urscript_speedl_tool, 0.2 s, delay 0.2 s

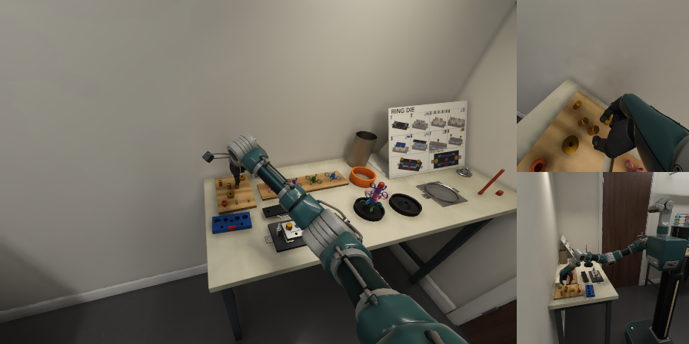R -86 486 577, -1 100 -1, -24 1 97, 16, tips 15 25 124, 15 69 126, 7 43 74, -10 40 66, -21 39 59. Base. Head -11 38. Camera 552, 0 62 79, 100 0 0

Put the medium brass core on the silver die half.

speedl(in_tool([-0.004, 0.006, 0.037, 0.00, 0.00, 0.00]), a=5)
rq_move(215)
set_thumb([0.003, 0.005, 0.000])
set_index([0.005, -0.004, 0.000])
set_middle([0.000, 0.000, 0.000])
set_ring([0.000, 0.000, 0.000])
set_little([0.000, 0.000, 0.000])
set_base([0.000, 0.000, 0.00])
set_head([0.00, 0.00])
